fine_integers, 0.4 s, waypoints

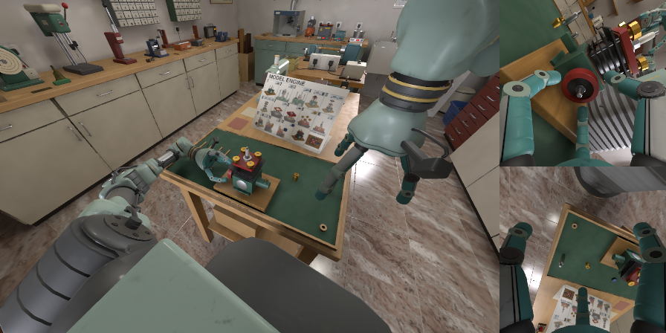R 383 -4 292, 0 0 -100, 0 100 0, 142, tips 0 -82 147, 71 41 147, -71 41 147. L 436 366 67, 9 -99 -8, 0 -8 100, 69, tips 0 42 147, 37 -22 146, -36 -21 146. Base. Head 33 44. Camera 94 47 535, 60 39 -70, 55 -84 0
38317,-377,29209,-24,-31382,12,14210,0,-8185,14667,7072,4082,14673,-7070,4080,14674,43567,36641,6684,16533,709,705,6865,0,4230,14692,3678,-2160,14645,-3624,-2127,14648,0,0,0,5782,7729

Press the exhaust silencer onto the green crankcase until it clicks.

38323,-349,29209,-25,-31380,14,14210,0,-8180,14669,7068,4079,14675,-7068,4079,14675,43294,41180,9530,19475,857,576,6780,0,4227,14697,3712,-2162,14643,-3606,-2103,14647,-1,4,-1,5788,7729
